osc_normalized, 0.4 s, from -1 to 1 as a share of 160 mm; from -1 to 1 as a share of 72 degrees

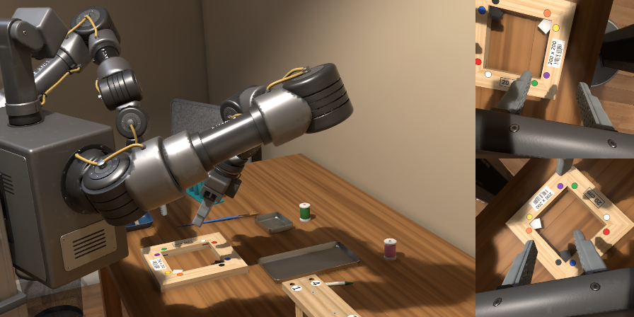R 352 -146 132, -26 41 -88, 84 54 0, 50. L 294 -29 128, -11 -24 -97, -90 44 -1, 60. Base. Camera -569 -1215 730, 66 68 -32, 70 -71 -6

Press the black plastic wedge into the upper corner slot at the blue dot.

[0.001, 0.000, 0.035, 0.000, 0.000, 0.000, 0.09, 0.003, 0.003, 0.034, 0.000, 0.000, 0.000, -0.09, 0.000, 0.000, 0.000]
